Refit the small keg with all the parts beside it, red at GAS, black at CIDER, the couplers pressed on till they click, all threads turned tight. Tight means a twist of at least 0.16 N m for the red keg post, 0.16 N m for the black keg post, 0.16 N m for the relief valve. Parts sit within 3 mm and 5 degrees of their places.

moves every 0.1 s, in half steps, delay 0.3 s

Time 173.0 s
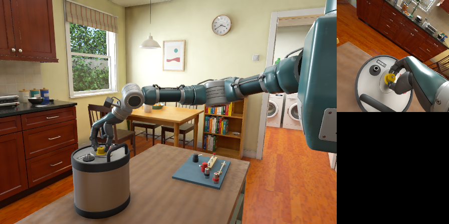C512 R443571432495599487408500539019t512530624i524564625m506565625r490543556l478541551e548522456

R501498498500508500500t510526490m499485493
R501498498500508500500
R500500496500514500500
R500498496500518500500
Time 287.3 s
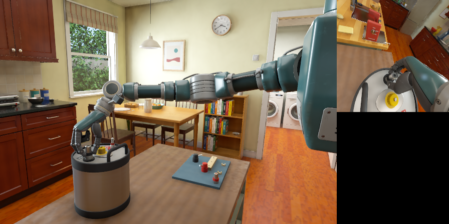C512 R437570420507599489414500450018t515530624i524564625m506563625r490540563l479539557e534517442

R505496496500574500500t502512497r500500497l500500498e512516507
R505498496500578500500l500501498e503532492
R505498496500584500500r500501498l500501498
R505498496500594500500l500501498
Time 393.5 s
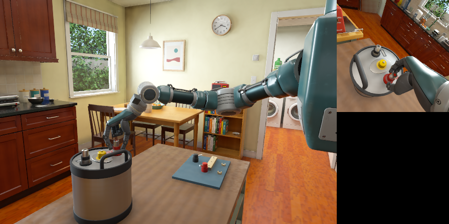C512 R457569433501599487400501498028t515525625i524568625m507568625r490540561l479540555e561530461

R498498496499408502500
R499498494501412503500t500501500
R500498493501424503500t500502500i500499500m500498500l500501501
R503498495502452501500t500506500i500495500m500494500
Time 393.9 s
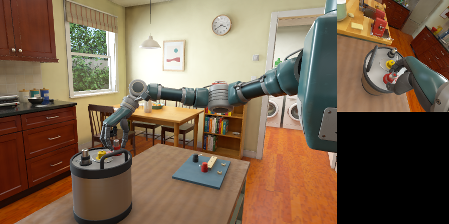C512 R457569434510599489422501437029t515525625i524568625m507568626r490540565l479538558e553527457

Rt500506500
Rt500501500i500495500m500494500
Ri500494500m500499499
Rt501506498i499497499m499495498
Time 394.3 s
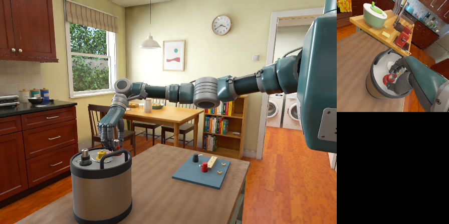C512 R456569433513599494458500409023t515527625i524566626m507565626r490540566l479539559e538520446

Rt501513497i499496498m499493497r500500498l500500498
Rt502517496i499495498m499492497r500500497l501500497
R503500499500520500500t501512497i499495498m500494497
R503500499500548500500t501510497r500500497l501501497
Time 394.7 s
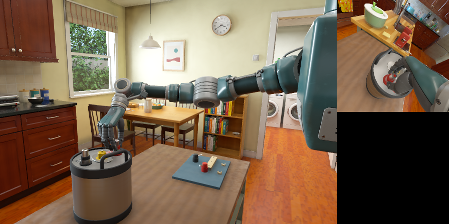C512 R456569433512599494458500409020t515528625i524563626m506564626r490540566l479539559e537520445

R503498499500572500500i499494498m500494498r500500497e570532558
R504498500500588500500t501512497m500493498l500500498
R503498499500592500500t501513496i499492498m500492497r499500497l500500498
R504498498500588500500t501513496i498492498m500491497l500500498
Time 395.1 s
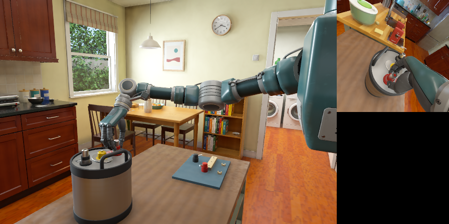C512 R457569433511599492438500422019t515530624i524564625m506564625r491540562l479540556e543523450

R502498497499586502500r500501497l500501498e539518517
R502498497499586502500l500501498
R504498498500586500500r500501498
R502498497500590500500
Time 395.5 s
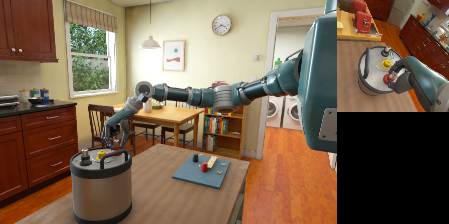C512 R457569433504599487403501476018t514531624i524564625m506564626r490540559l479540553e558528461

R502500497498598499500
R502500497498602499500t502514496r500501499l500501499
R502500497501602498500e441512447
R502500497501602498500
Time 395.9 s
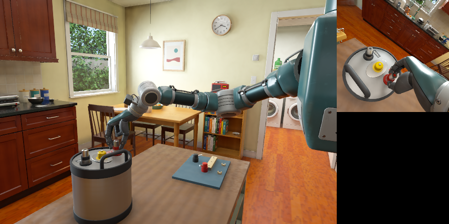C512 R457569433494599487409500542018t514530624i524563625m506563626r490541557l478541551e560532460

R500500496500602500500
R500500496500590500500
R502500497501574498500t503513497i499495499m500494498r499501500e445492440
R502500497501544498500t501505499i500498499m500497499r500501500
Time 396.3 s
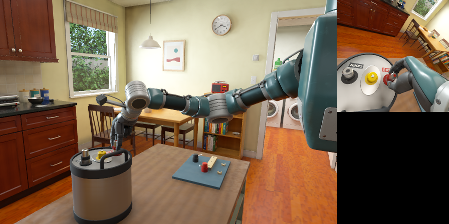C512 R457569433487599494463500593018t514530624i524563625m506563626r490542556l478542551e549535449

Rt500499500i500501500m500501500r500499500
R503500499500480500500t500499500i500501500m500501500r500499500
R500500500500448500500t500499500i500502500m500502500
R502500501500424500500t500498500i500502500m500502500
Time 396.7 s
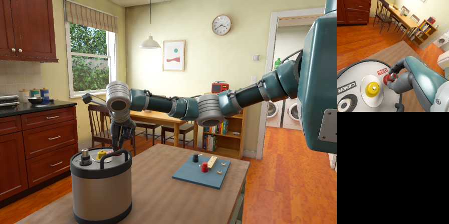C512 R457569433486599501508500600019t514529624i524563625m506563626r490543556l478542551e539535437

R502498501500408500500t500497500i500503500m500503500e562494571
R500498500500400500500
R501496498500398500500t500499500m500503500r500500501l500500501
R499498497499396502500i500501500r500500502l500499501e556480554
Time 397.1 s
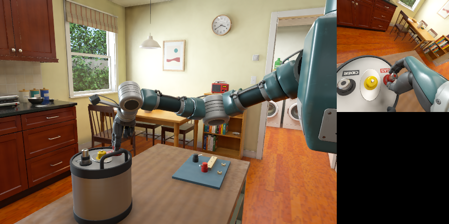C512 R457569433487599495466500594024t514526625i524565625m506566626r490542556l478542551e545536444

R499496497499396502500t501501500m500501500r500499506l501498505
R498496499501404503500r500499504l500499503
R497496498500410504500l501499506e507472519
R497496498499414502500r500500502
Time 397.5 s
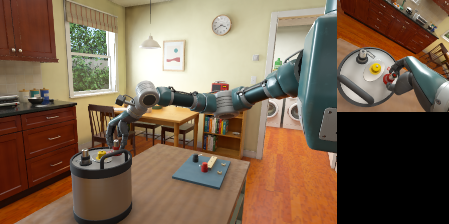C512 R457570433495599488410501544029t514525625i524567625m506569626r490541557l478541552e558533458

R498496499499416502500l501499504
R498498496499414502500r500500502l500500502
R498498496499410502500r500500502l500500501
R499498494500406500500r500500502l500500501
